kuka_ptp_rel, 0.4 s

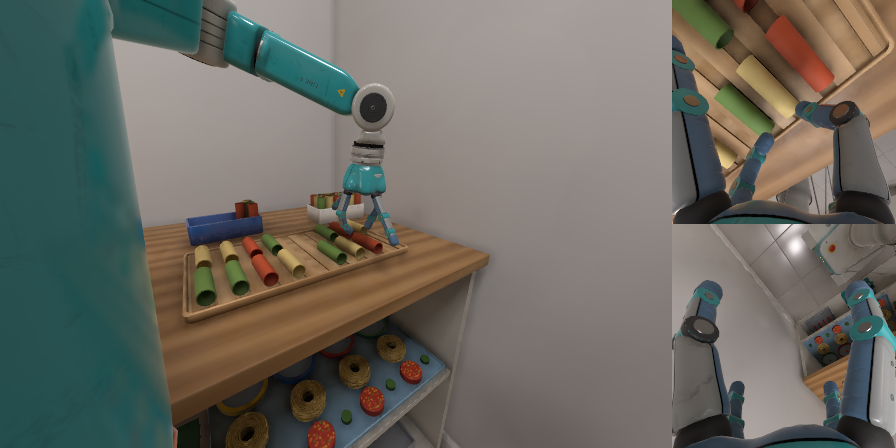R joints 147 53 -123 89 143 -82 -47, 451 -178 347, 0 0 -100, 0 100 0, 126, tips 0 -73 123, 72 0 123, 0 72 123, -72 0 123. L joints 100 78 -108 108 -85 70 40, 452 379 78, 2 13 -99, 99 -12 0, 33, tips 0 23 123, 94 0 110, 0 -23 123, -96 0 109. Torso joints 334. Base. Head 50 17. Camera 138 72 219, 61 74 -30, 77 -64 0

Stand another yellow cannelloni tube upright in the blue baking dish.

L: PTP_REL {A1 -4.79, A2 -2.33, A3 -0.93, A4 -1.15, A5 -3.72, A6 -4.42, A7 1.72}
L: GRIP(28.3)
L: SET_thumb({thumb_x 0.0, thumb_y -4.1, thumb_z 0.0})
L: SET_middle({middle_x 0.0, middle_y 3.6, middle_z 0.0})
